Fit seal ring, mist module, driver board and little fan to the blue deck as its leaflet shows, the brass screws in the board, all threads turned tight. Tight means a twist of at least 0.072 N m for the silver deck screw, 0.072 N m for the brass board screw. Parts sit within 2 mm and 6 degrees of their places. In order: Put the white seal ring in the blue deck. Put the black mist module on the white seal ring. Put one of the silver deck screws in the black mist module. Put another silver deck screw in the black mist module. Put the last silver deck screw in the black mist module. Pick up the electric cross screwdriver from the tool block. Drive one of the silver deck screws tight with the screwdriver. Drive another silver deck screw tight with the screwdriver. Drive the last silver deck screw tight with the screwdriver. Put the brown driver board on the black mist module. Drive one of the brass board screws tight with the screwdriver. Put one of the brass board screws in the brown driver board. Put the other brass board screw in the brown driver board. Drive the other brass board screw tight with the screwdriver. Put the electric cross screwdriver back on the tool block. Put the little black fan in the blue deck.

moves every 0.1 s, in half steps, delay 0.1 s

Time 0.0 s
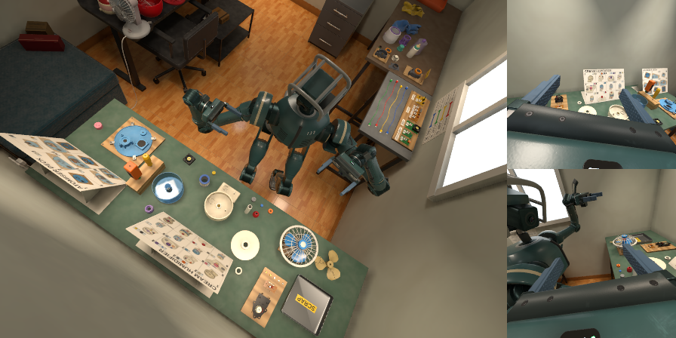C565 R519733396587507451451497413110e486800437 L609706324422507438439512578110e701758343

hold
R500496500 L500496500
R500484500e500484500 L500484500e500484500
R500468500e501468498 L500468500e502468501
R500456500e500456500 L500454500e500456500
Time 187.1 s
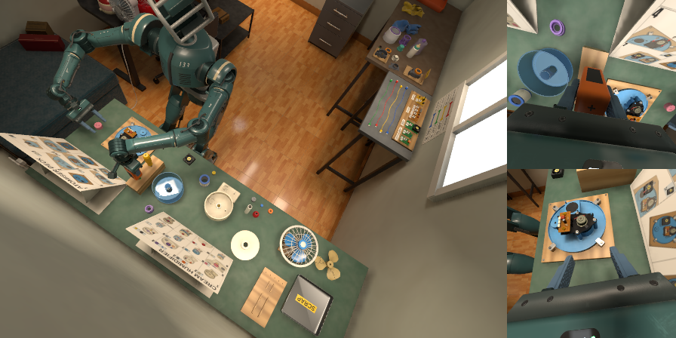C565 R359797418564571470457500410066e335752509 L411777353500600499417501555049e482724380

L500500500
hold
hold
R525486494 L500474500
R551474487500502500500 L500448500
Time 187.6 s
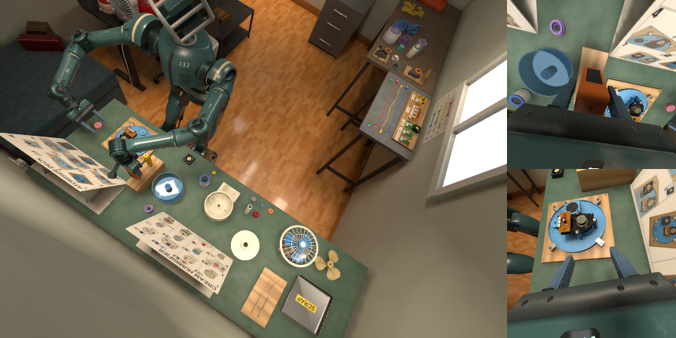C565 R359797418564571470457500410066e335752509 L411777353500600499416501555056e482724380

R582472481498504499500 L499426502
R599478479500504497500 L502418504500500500504
R610486478500504497500e502498476 L512412514500498500500
R611490477500506497500 L524412524
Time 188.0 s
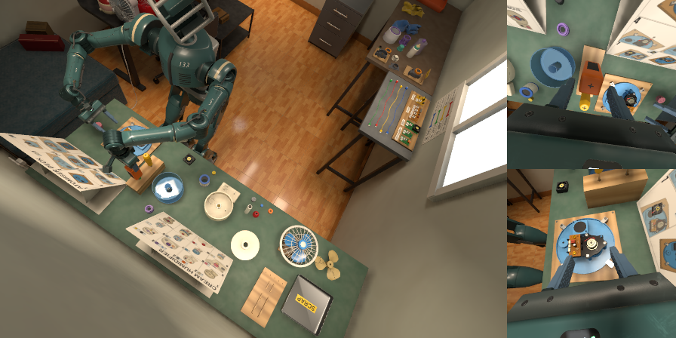C565 R377792414563570468455500411066e335752508 L412761354500600499416500555060e481718382

R613492478498508499500 L532412531501496498500
R610496478498508499500 L531420528501494498500
R611500477500506497500 L525436523
R613504475500506497500 L522456515
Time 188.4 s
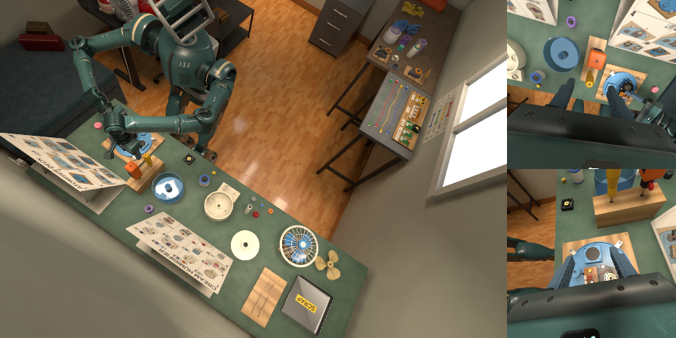C565 R402790409562570464450500413066e336753500 L418743360500600499415501552060e487709382

R610504475500508497500 L512478507
R610506475498508499500
R611508474498508499500
R609510473500508497500
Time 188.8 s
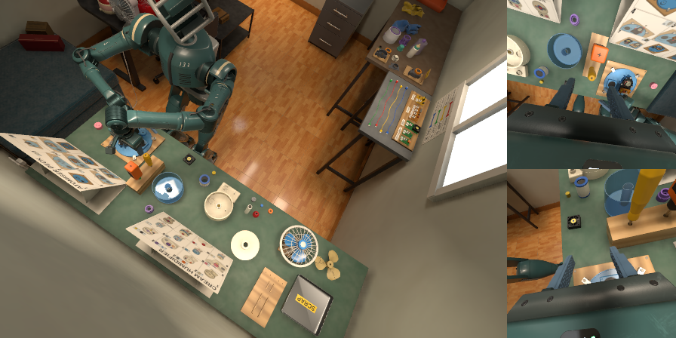C565 R425792404561569461446500416066e341756486 L420739362500600499415501552060e489706382

R611510471500508497500
R606512470498506499500
R606516467498506499500
R604522466500506500500e580522433
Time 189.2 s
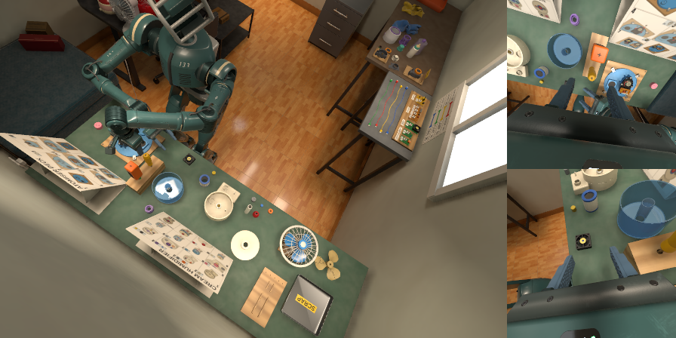C565 R449794398560567457442500419066e353761469 L420739362501600499415501552060e489706383

R596532464500506500500e579522443
R583542467
R552548477
R519546489
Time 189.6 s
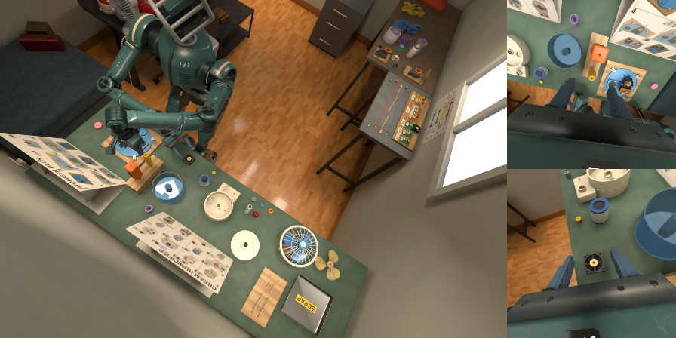C565 R469800391559567455439500420066e370766457 L420739361501600499415501552060e489706382

R500532497
hold
hold
hold
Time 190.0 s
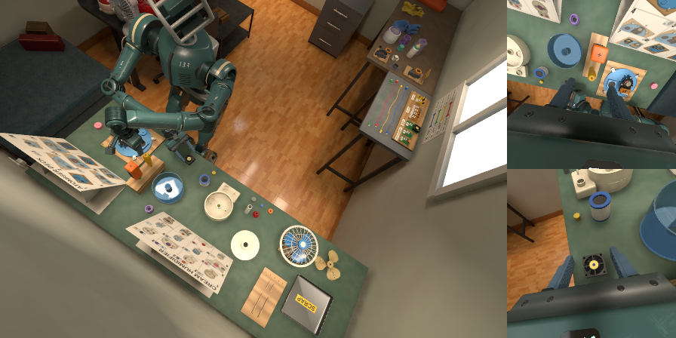C565 R469806390559567455439500421066e374770457 L420739362501600499415501552060e489706382

R502522501500502500500
R503544503
R502546504498500499500
R500536503
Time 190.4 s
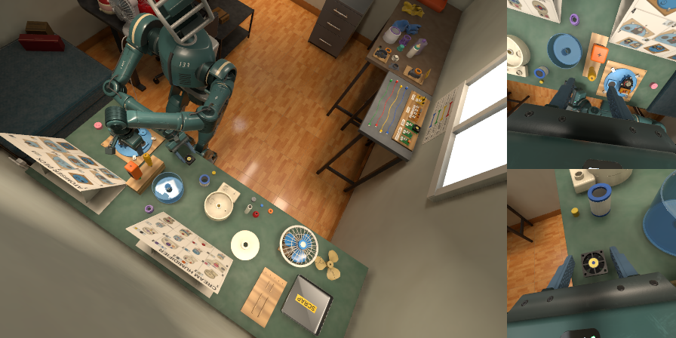C565 R470811391559567454439500421066e374772458 L420739362501600499415501552060e489706382

R499530502
R500526500
R500516500
hold
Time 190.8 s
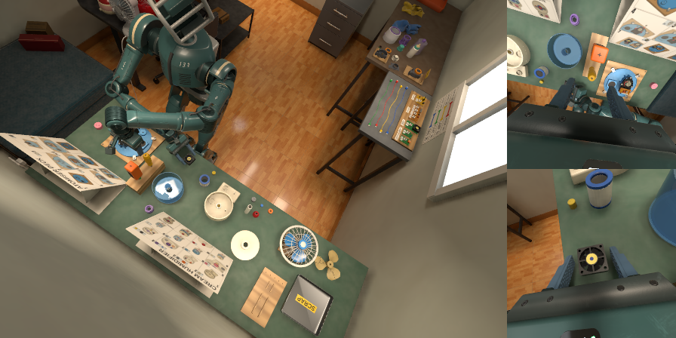C565 R470817391559566454439500421066e375775460 L420739362501600499415501552060e489706382

hold
R500500500500500500460
R500500500500500500460
R500500500500500500460
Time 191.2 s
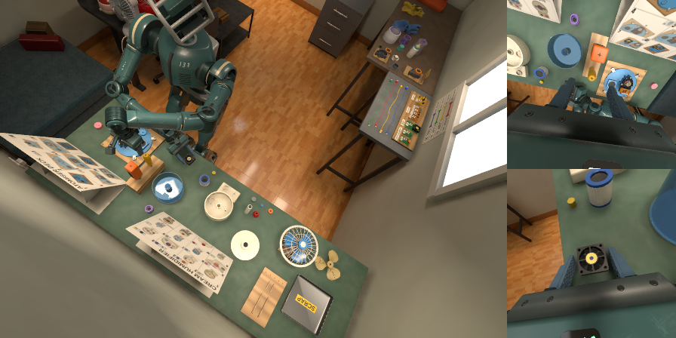C565 R470818391559566454439500421056e376776460 L420739362501600499415501552060e489706382

R500498500500500500460
R500498500500500500490
R500500500500500500490
R500500500500500500490
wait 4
R500482500
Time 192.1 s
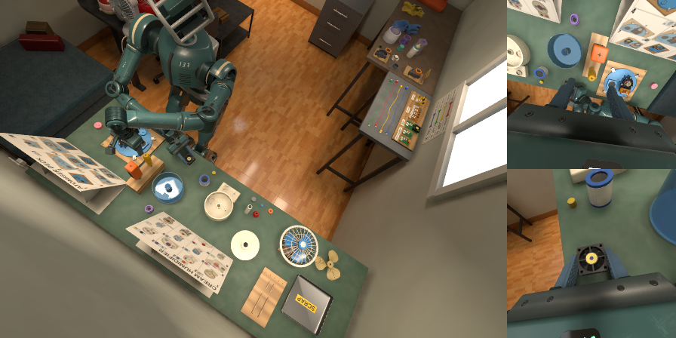C565 R470817391559566454439500421049e376776460 L420739362501600499415501552060e489706382

R494462501
R474458510
R448464523e445472517
R422468530500498500500e427466534
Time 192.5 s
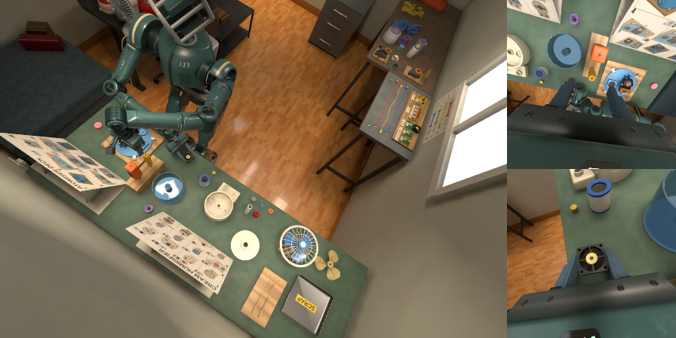C565 R468811392559566454439500421049e372773460 L420739362501600499415501552060e489706382

R406472534500496500500
R400472535502494501500
R400470532502494501500
R399466529500494500500
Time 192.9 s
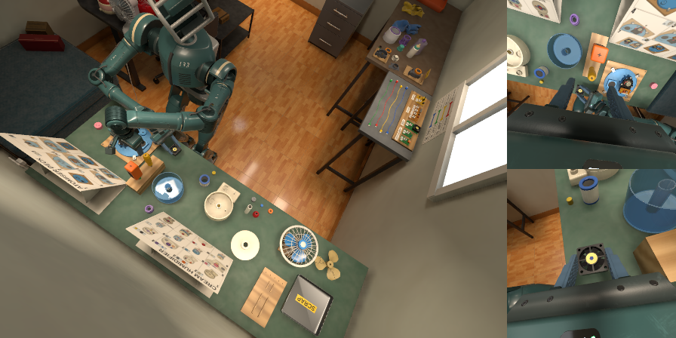C565 R449805399560567455441499420049e356766470 L420739362501600499415501552060e489706382

R398466528500494500500
R397466522
R397468517500496500500
R398476512500494500500
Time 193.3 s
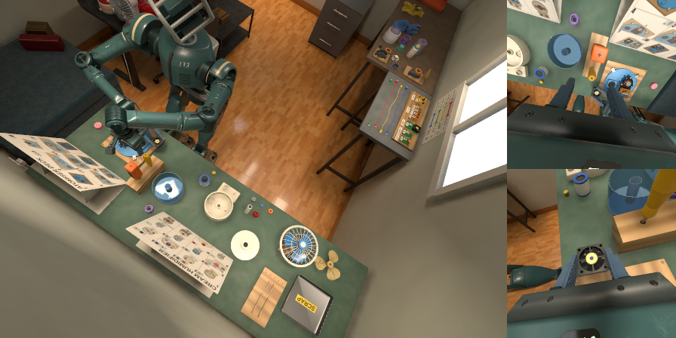C565 R427798404561567458443499418049e343757484 L420739362501600499415501552060e489706382

R404486508
R436510503
R470528499502500501500
R491526498
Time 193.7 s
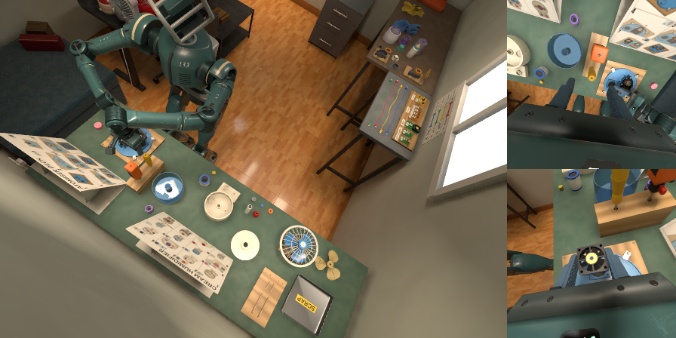C565 R408796406562567459446499416049e338754495 L420739362501600499415501552060e489706382

hold
hold
hold
R502514501
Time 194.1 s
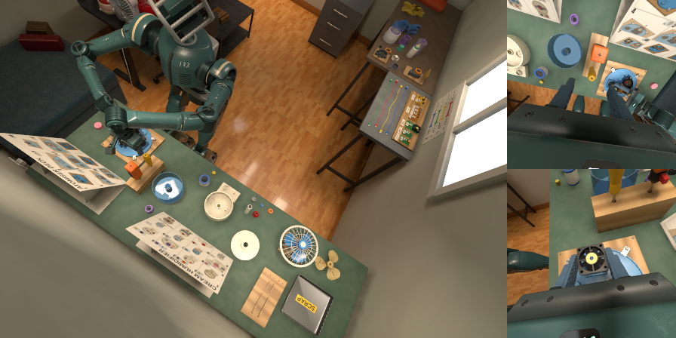C565 R407799406562568460446500416049e338755495 L420739362501600499415501552060e489706382

R502528501500498497500
R502534501
R502528501
R500520500e501504498
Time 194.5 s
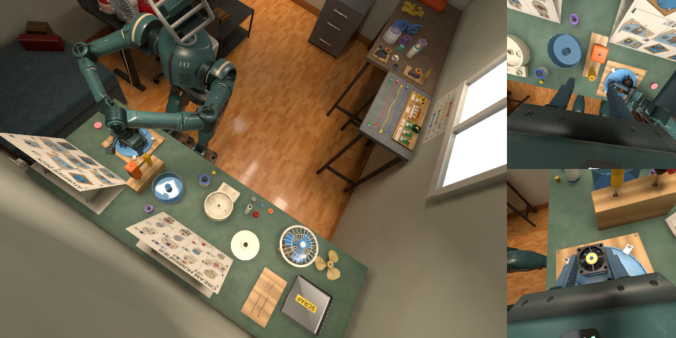C565 R408804406563567460447500415049e339758495 L420739362501600499415501552060e489706382

R500516500e500502500
R500514500e501502498
R500512500
R500510500
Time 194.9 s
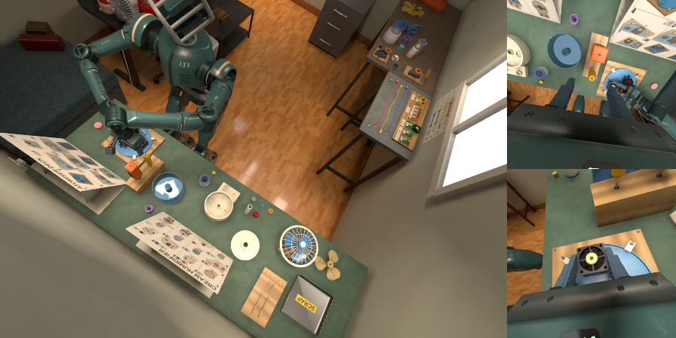C565 R408808406563567460447500415049e339759495 L420739362501600499415501552060e489706382

R500510500
R500508500
hold
R499502502
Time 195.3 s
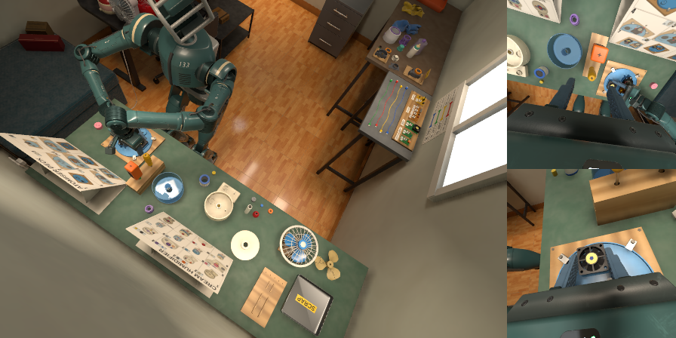C565 R408809406563566460447500415049e340760495 L420739362501600499415501552060e489706382

hold
R499502502500500500510
R500502500500500500507
hold
hold
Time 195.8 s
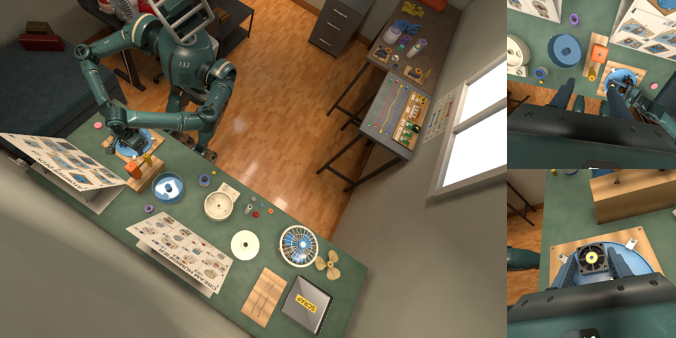C565 R408810406563566460447500415056e340760495 L420739362501600499415501552060e489706382

hold
hold
R500482500
R500462503
R500446510500502500500
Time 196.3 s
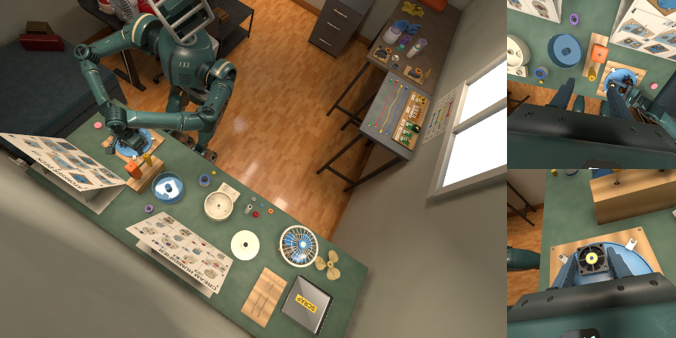C565 R408808406563566460447500415056e339759495 L420739362501600499415501552060e489706382

R501438518500504500504
R499428527500506500500
R500422536501508498500
R500422538501510498500
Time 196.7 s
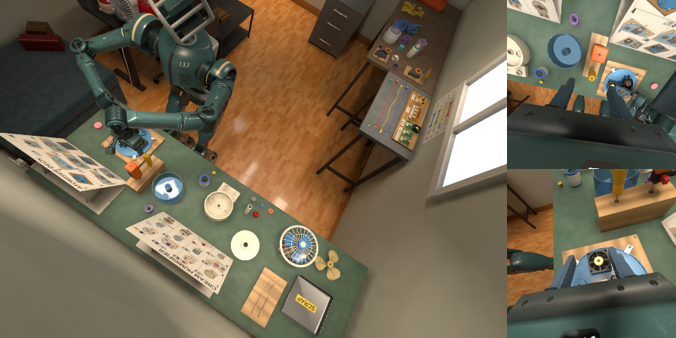C565 R407795410562567458444500417060e336753499 L420739362501600500415501552060e489706382

R501428534500508500500
R501444527500506500500
R501462518
R500482510
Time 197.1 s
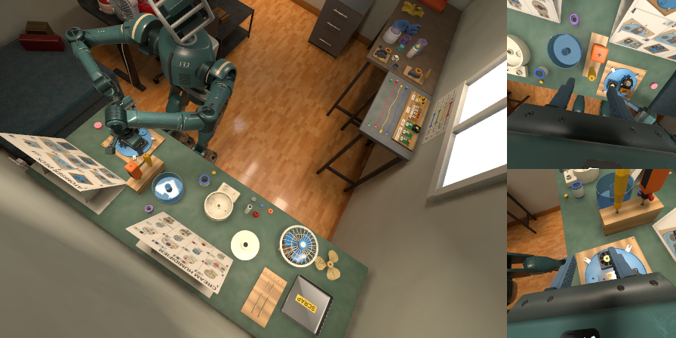C565 R407781417559567454439500421060e333746506 L420739362501600500415501552060e489706382

R499494504
hold
hold
hold
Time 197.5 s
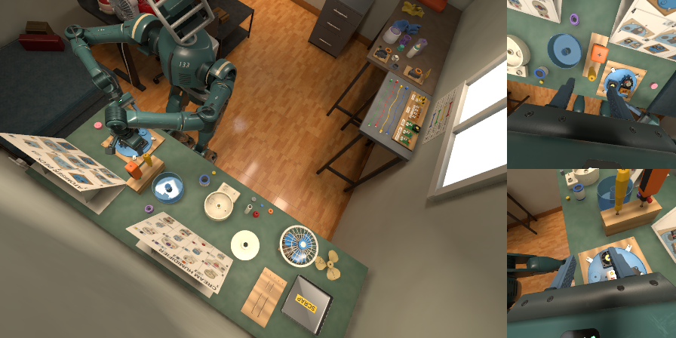C565 R407778419559567454439500421060e333745507 L420739362501600499415501552060e489706382

hold
hold
hold
hold
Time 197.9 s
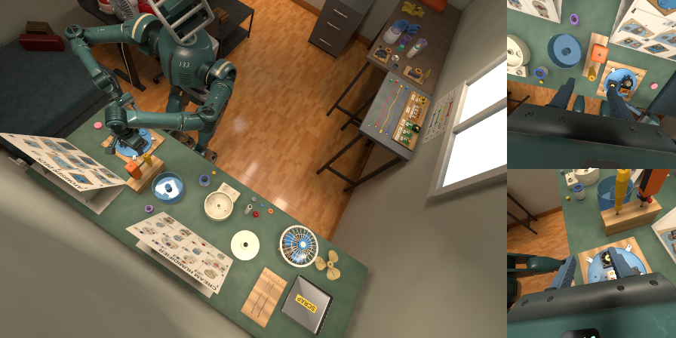C565 R407778419559567455439500421060e333745507 L420739362501600499415501552060e489706382

hold
hold
hold
hold
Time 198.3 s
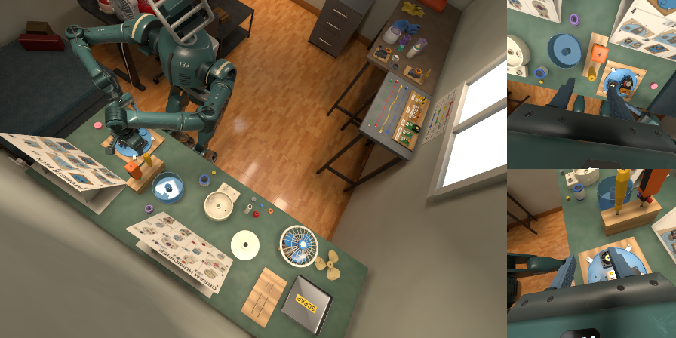C565 R407778419559567455439500421060e333745507 L420739362501600499415501552060e489706382

done
